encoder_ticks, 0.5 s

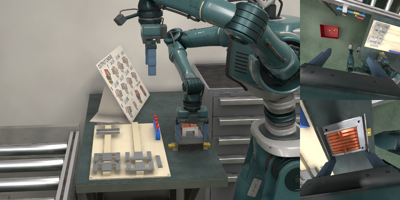R joints 78 43 -120 134 -124 74 9, 253 -163 53, 0 -6 -100, -100 0 0, 91. L joints 135 46 -111 96 -59 100 -133, 430 235 442, 0 0 -100, 0 -100 0, 110. Torso joints 482. Base. Camera 515 1585 788, -6 -95 -31, -100 6 -1
2938,2538,681,3570,640,2885,2149,91,3583,2569,788,3138,1381,3184,537,110,482,0,0,2048

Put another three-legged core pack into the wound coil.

2961,2451,747,3476,745,2904,2114,104,3583,2568,788,3138,1381,3184,537,110,482,0,0,2048
